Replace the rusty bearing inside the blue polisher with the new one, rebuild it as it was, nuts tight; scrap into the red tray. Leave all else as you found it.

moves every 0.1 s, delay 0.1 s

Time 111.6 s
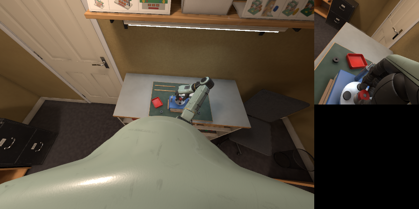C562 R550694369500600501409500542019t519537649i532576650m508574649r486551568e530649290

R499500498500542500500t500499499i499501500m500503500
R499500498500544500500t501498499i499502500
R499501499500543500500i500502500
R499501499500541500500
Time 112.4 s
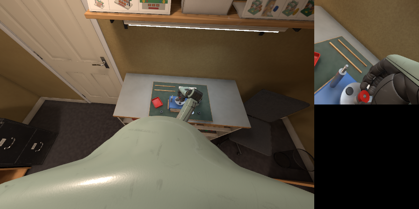C562 R550694369499600500506500600024t519534648i531578649m507578649r486550572e510662267

R499501500499532499500t501500500r500499505
R499501500499531499500r500499504
R499501500500532500500m501500500
R499500500500533500500r500500502
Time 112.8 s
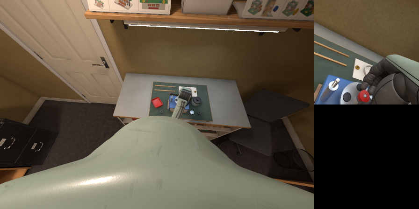C562 R550694369499600500553500585025t519534648i531578649m507578649r487549578e506662265

R499500500499533499500r500500501
R500501501499534499500
R500501501499535500500
R500501501499537500500
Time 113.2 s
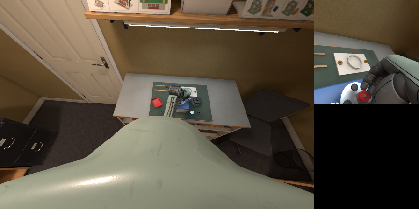C562 R550694369500600501588500548025t519534648i531578649m508578649r487548580e505661272

R499500500499539500500
R499500500499540500500t500502500i500499500m500498500
R500500500499539500500t500499500i500497500m500496500
R500500500498523500500
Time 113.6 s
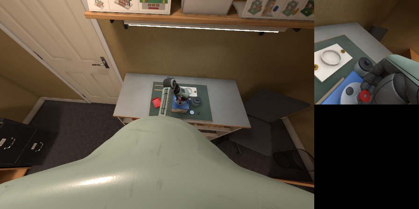C562 R550694370500600501600500491023t519535648i531578649m508577649r487548580e505656287

R500500500498493500500i500497500m500499500
R500500499499470501500i500497500m500501500
R499500498500462501500i500497500
R499500499500460500500t500501500i500501500m500499500
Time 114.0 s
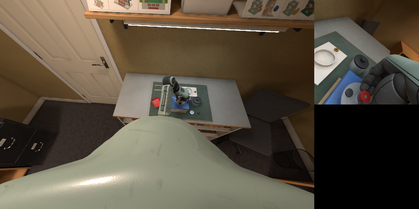C562 R550694369500600500600500507023t519533648i531574650m508576650r487548580e505659279

R500500500500461500500t501511498i499496499m499495499r500500498
R499500500501463500500t502520495i499491497m499490497r500500496
R499500500501465500500t502523492i498488496m499489495
R500500499501466500500t502521493m500491496r500500496
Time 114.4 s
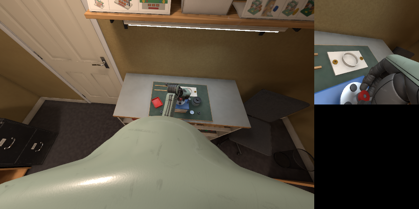C562 R549694369500600499580500560016t520538648i531574650m508573649r487549577e505662268

R500500500501467501500t502522493i498488497m500489496r500500497
R500500500500468500500t501521493i498488496r500500497
R500500500500468500500r500501497
R500500500500468500500
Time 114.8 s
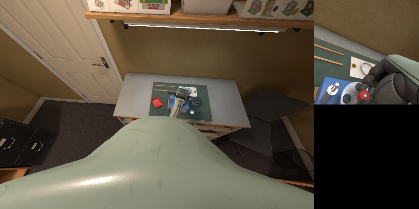C562 R549694369501600500541500591015t520538648i531574650m508573649r487549573e508662266

R500500500500468501500r500501497
R500500500500467501500
R500500500500465500500r500501497
R500500500500463500500
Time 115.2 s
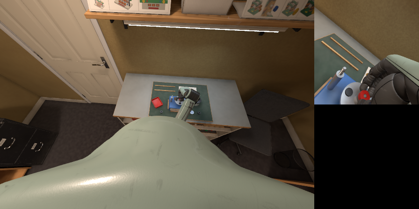C562 R550694369500600500492500600015t520538648i530574650m508572649r487550569e514660271

R500500500500461500500
R500500500499459500500
R500500500499457500500
R500500500499456501500t500515496i499492498m500493497r500501500
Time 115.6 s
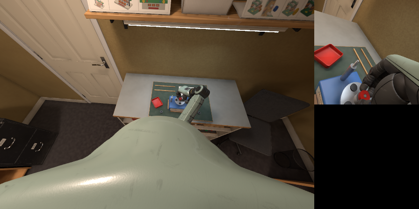C562 R550694369501600500436500577015t520538648i530573649m508572649r486551568e525654283

R500500500500459501500t500505499i500498499m500498499r500501500
R500500500500465500500t500499500i500501500m500501500r500499500
R500500500500480500500r500499500
Rt500499500i499501500m500501500
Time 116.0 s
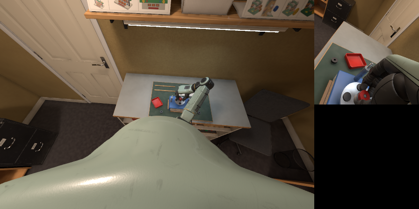C562 R550694369500600500405500530019t521537648i531575650m508574649r487551568e532646295

hold
Rt500499500i500502500m500502500
R500500499499504500500m500502500
R500500500499517500500
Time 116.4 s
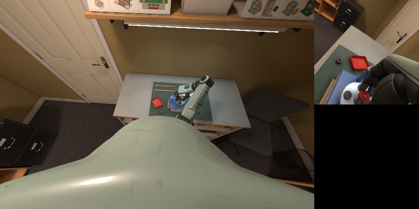C562 R550694369500600500405500530021t520535648i530577650m507575649r487550568e532646295

R500500500500532499500m500501500
R499500498501541499500
R499499498501544500500t500501500
R499499499501543500500m500499500
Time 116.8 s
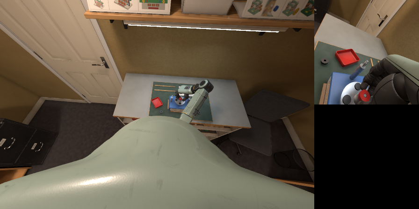C562 R550694369500600499430500572023t520535648i531577650m507577649r487550568e524655281

R500500501500542500500
R500501501500540500500
R500500500501537499500
R499500500501535499500
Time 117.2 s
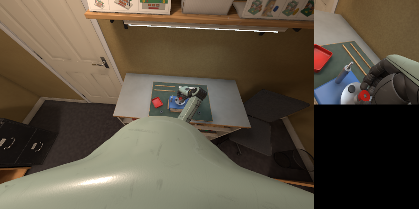C562 R550694369499600499485501599022t520535648i531577650m507576649r487550568e513661270

R499500500500534499500
R499500500500533499500
R500500501500532499500
R500500500500532499500
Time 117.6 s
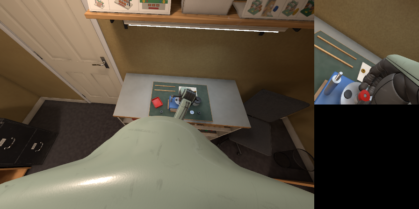C562 R550694369499600500536501593022t520536648i531577650m507576650r487550568e508662265

R500500500500532499500
R499500501500532499500
R499500501500533500500
R500500501500535500500
